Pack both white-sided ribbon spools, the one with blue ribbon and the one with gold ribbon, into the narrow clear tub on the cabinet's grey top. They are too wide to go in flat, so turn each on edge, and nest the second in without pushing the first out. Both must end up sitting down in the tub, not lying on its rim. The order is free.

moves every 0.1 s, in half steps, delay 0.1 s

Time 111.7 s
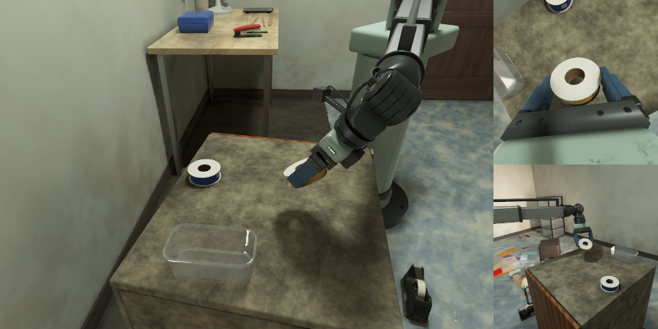C533 R524592384456583534561500579083e563544388

R446484455483528480500
R446486455480526483500
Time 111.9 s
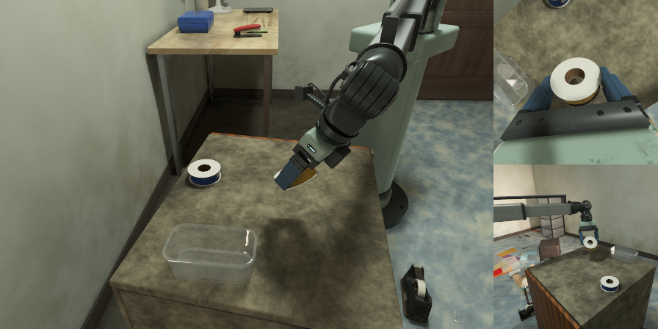C533 R519591380466588533569500572083e553540384

R445488454480526483500
R446490455480526483500
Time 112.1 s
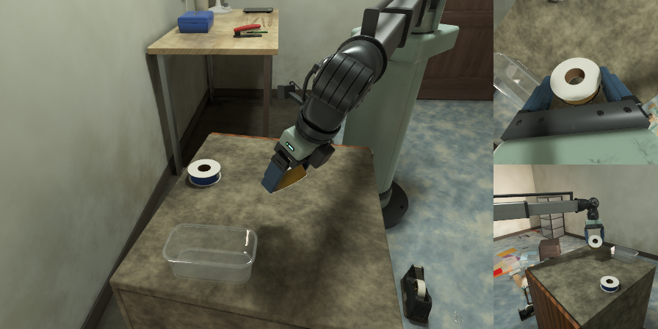C533 R513589375475592529576500565083e543536380

R445492454479528485500
R446492455477526486500
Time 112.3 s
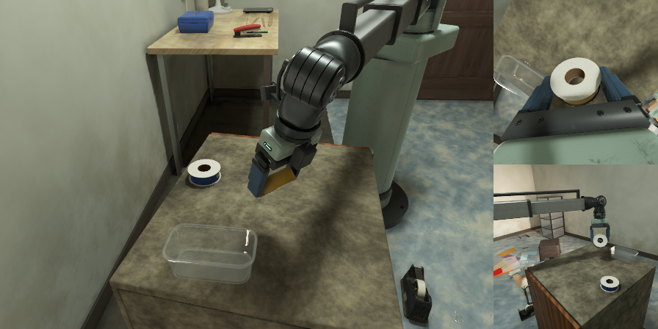C533 R507588370483596525582500557083e533533377

R449494455476526487500
R450496457474526489500
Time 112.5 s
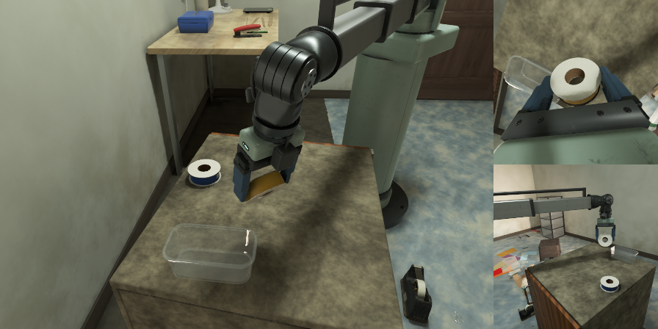C533 R501587365490598518587500549083e523531376

R453500459476526490500
R452502461476528490500
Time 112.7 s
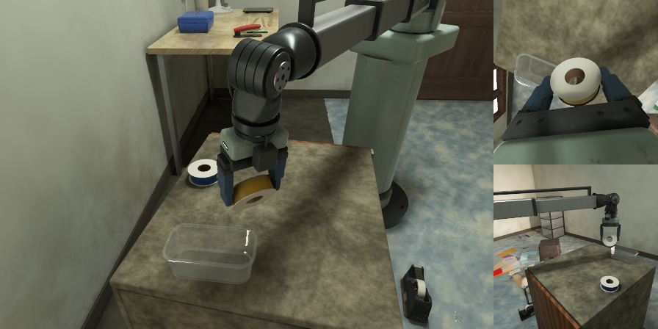C533 R496587360495599510591500541083e515530375

R454502464474528492500
R460502464473526493500
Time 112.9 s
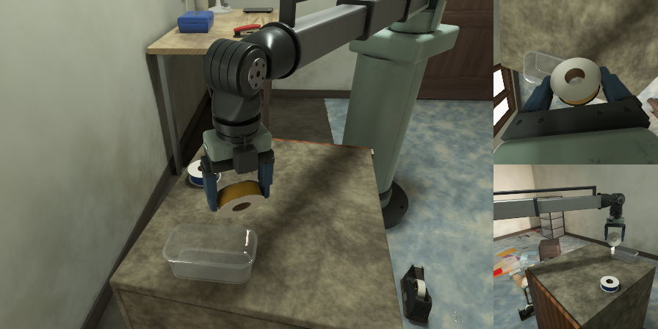C533 R491587356500600501595500530083e508530375

R463504469473526493500
R464506471473528496500
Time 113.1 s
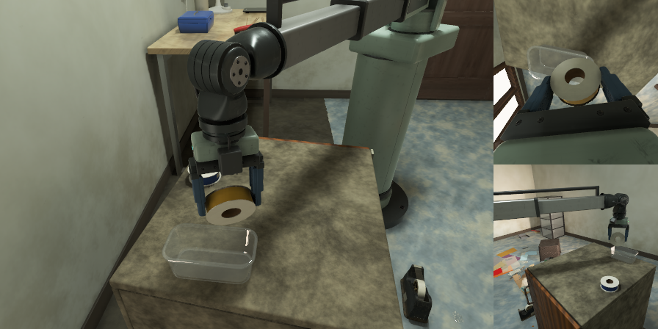C533 R487588353502600491598500521083e503530377

R472506475475526497500
R474506478473526499500
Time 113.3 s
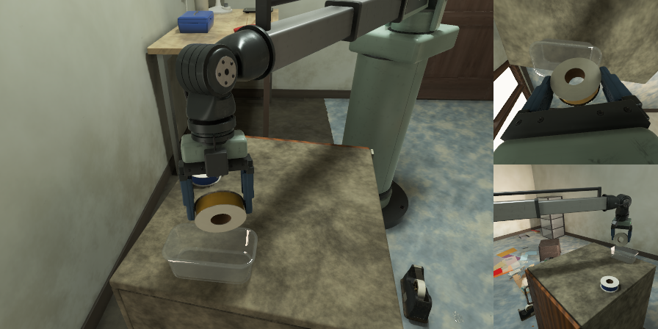C533 R484588350502598482599500511083e499531379

R480508483472526500500
R486508486472528500500
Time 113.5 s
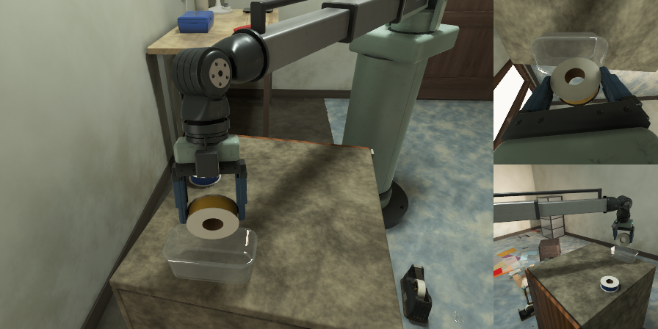C533 R481589347500596473600500502083e497533381

R491506492476524502500
R496506496483516503500
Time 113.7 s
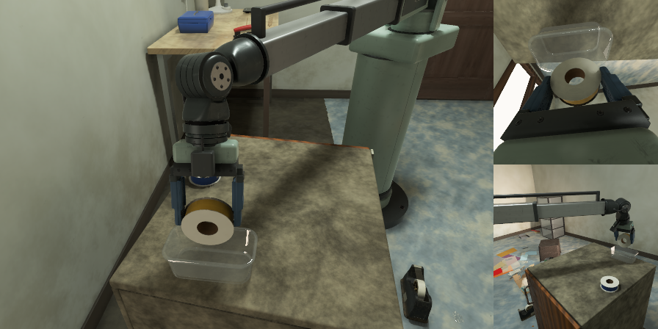C533 R480590346497593463600500492083e498535385

R499504499490510501500
R500502500
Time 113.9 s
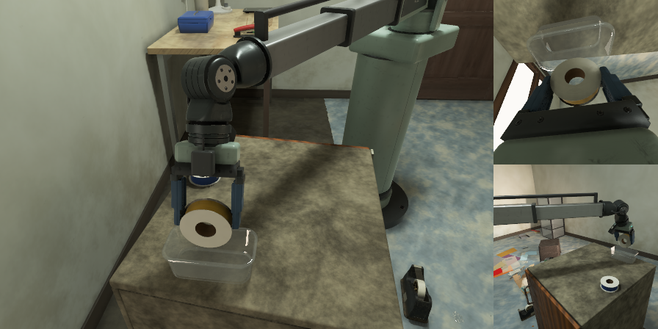C533 R480591346494591459599501487083e499537388

hold
hold
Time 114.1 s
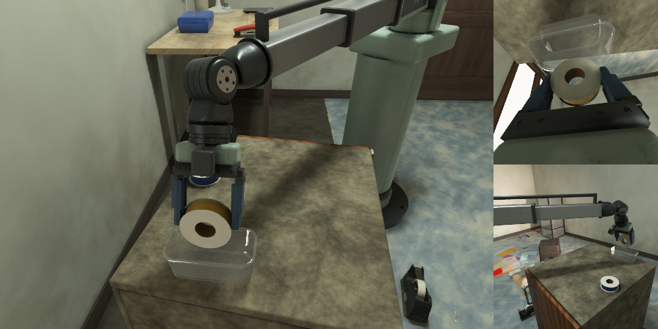C533 R480591346494591458599500486083e499538389

R499514499
R496530496500502500500
R497548494
